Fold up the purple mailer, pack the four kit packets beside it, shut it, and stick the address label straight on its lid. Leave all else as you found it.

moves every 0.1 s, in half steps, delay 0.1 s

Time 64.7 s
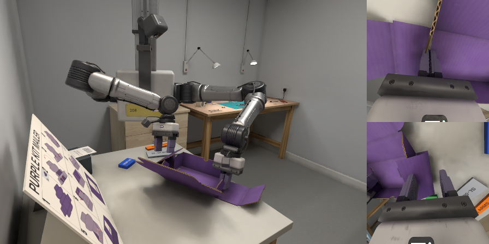C517 R482591444499593464417519552050e405523452 L535607412485596475415500553002e578538492

R549508473489498482500
R542510477496500493500
R525518485507500511500
R507526496515500525500
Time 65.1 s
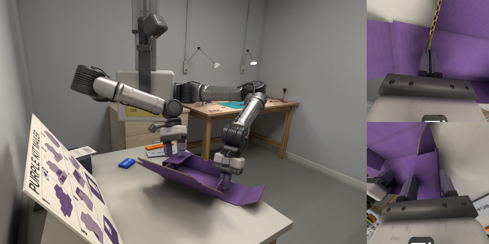C517 R493593437510590458419532550050e411527452 L535607412485596475415500553002e578538492

R495528503519500532500
R489528507519500532486
R488526509517500527500
R486530510514500521472
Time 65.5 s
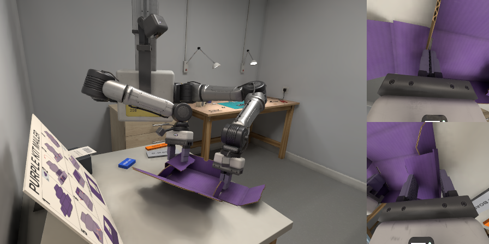C517 R494596437492595469415510552050e419530454 L535607412485596475415500553002e578537492

R483538513508500516500
R479544516505500511464
R474550519
R472556520
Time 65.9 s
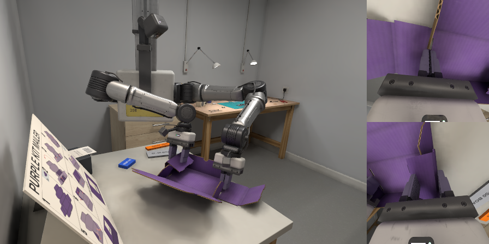C517 R494596437488595472415505552039e419530454 L535607412485596475415500552002e578537492

R472564520
R492506510500500502500 L492508510500500500500
hold
R493506506500500502510
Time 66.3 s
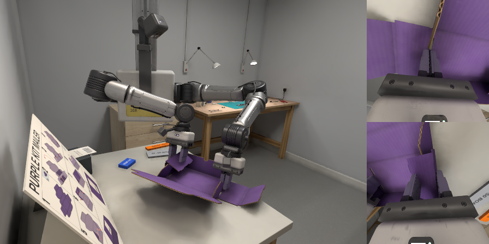C517 R493596437490595472415507553037e419530454 L535607412485596475415500552002e578538492

L498506500
hold
R496504501501500506513
R495486503504500509500
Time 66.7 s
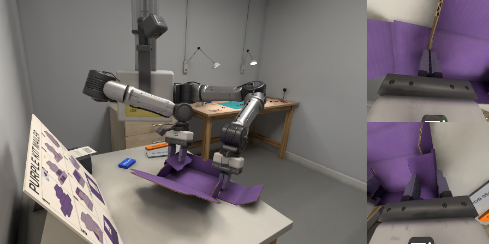C517 R493596438491595471415508553037e418530454 L534608412485596476415500552002e578537492

R491458506505500513500
R482428503511500512500
R474412494517500504485 L500506500498500499500
R462434473523500494500
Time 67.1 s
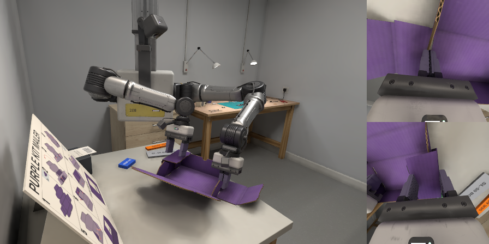C517 R490585438485596476415500553050e416524455 L534608413485596475415500552002e577537492

R453476452528500487500
R452514442525500485500
R457532445522500488500
R475528465513500493500
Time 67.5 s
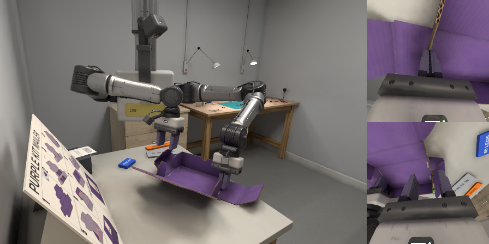C517 R481581429494600494415498552036e404529450 L534608413485596476414500552002e577537492

R488514485505500497500
hold
hold
hold
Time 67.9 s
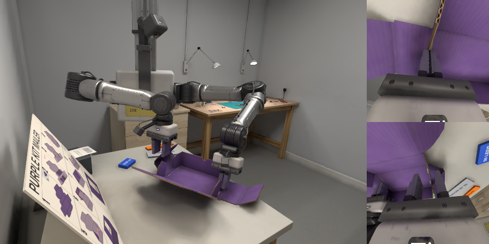C517 R479584425496600498415498552030e402531450 L534608413485596476414500552002e577537492

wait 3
R502500500
hold
R502500500
hold
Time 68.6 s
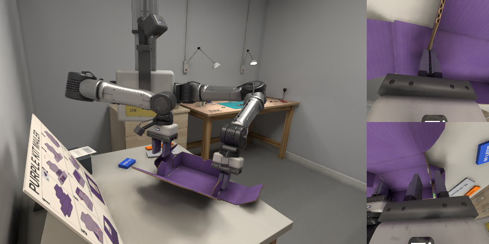C517 R479584425496600498415498552030e403531450 L534608413485596476414500552002e577537492

hold
R470488471496500491470 L498512499497500503500
R441478439491500480500 L495518497495502505538
R423474417488500476500 L493520498495502503500
R427480418490500476500
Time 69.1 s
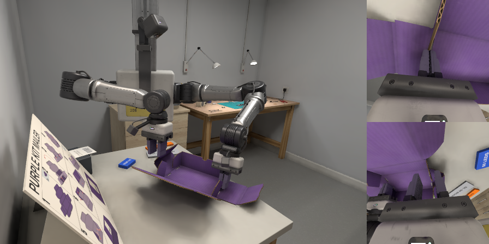C517 R474581419503600495415505552030e395531449 L534607412485596475414500552002e578537492

R431488415490500476500
R435500416488500476500
R452528436491500480500
R469554460493500487500
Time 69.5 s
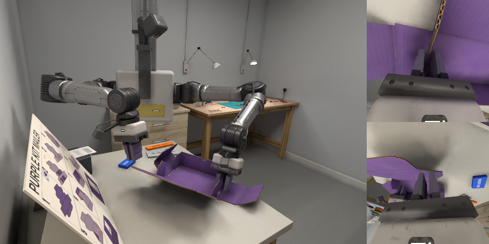C517 R458579399522596486418526550000e377536449 L534608411485595474415501552028e577538492

R484570487496500493500
R498566507e493526498
R510536522
R517502533
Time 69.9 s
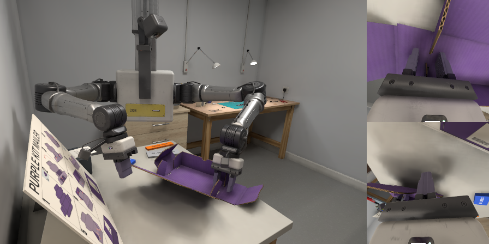C517 R456592396527595484419531550000e375542448 L534608411484595474415500552040e577538492

R520472538
R522458544
R527452549
R531456556
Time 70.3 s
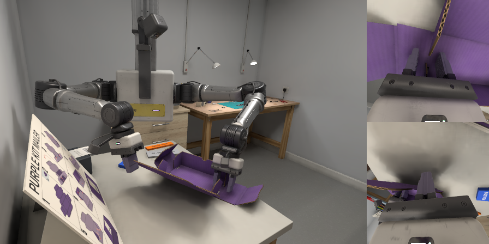C517 R461585404527595483419532550000e375537449 L533608411484595474415500552040e577538492

R535462563
R535466565
R534476559
R530484554
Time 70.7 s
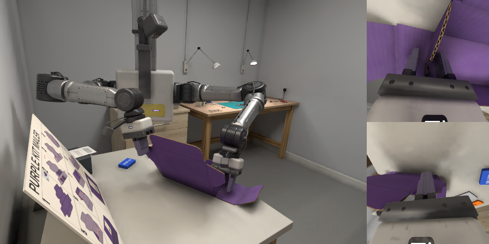C517 R467578414527595483419532549000e377532449 L533608411484595474415500553040e577538492

R525492547
R521494542
R517498533
R513500526
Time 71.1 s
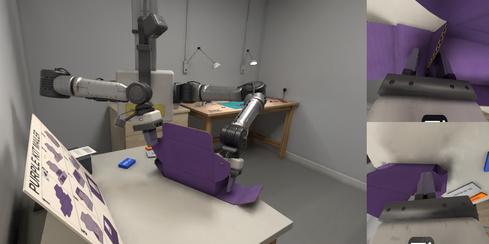C517 R473575424527595483419532549000e380529449 L533608411484595474415500553040e577538492

R509500518
R503502512
R500502506
R499502504
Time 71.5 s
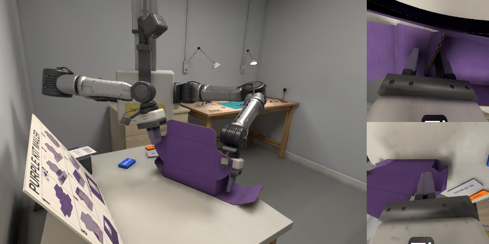C517 R475575427527595483419532549000e382529449 L533608411484595474415500553040e577538492

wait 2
L500516506499498502500
hold
R499502504
R497504505
hold
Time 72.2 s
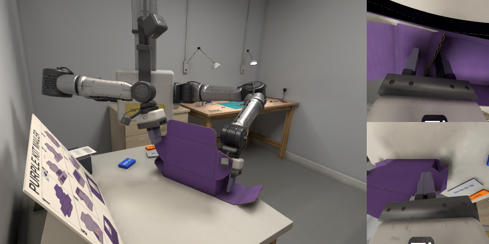C517 R475575428527595483419532549000e382529449 L533608411484595474415500552040e577538492

hold
hold
R502502510 L498516507499502502494
R505502513 L496516507499504502490
R508500514 L496518507499504502500
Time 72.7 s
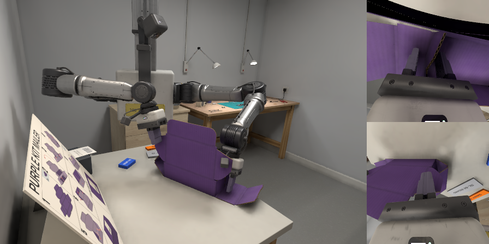C517 R476575429527595483419531549000e382529449 L533608411483595474416500554040e578538492

R507500513 L494518510
R505502511
R502504510
R502504508
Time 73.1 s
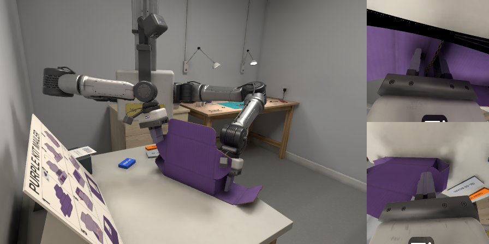C517 R477575430527595483419532549000e383528449 L533608411483595474416500555030e578538492

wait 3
L498522509
L498528509
R502504508
R503504512
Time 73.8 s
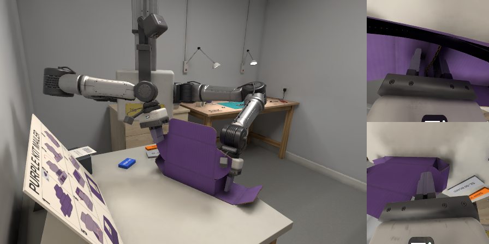C517 R477575431527595483419532549000e383528449 L533608411483595474416500555030e578538492

R505504513
R503504512 L498528509
hold
R500502506
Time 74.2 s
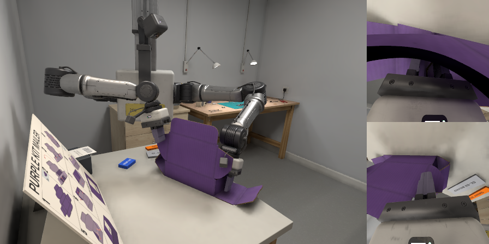C517 R478575432527595483419531549000e384528449 L533608411483595474416500555030e578538492

L498528509500500502470
hold
hold
hold
hold
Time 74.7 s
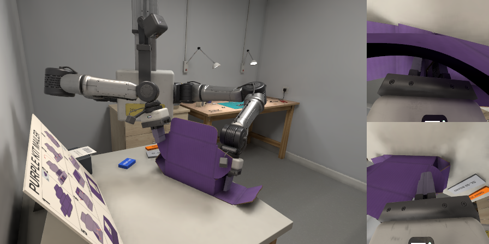C517 R478575432527595483419532549000e384528449 L533608411483595474416500555018e578538492

hold
hold
hold
R499502504
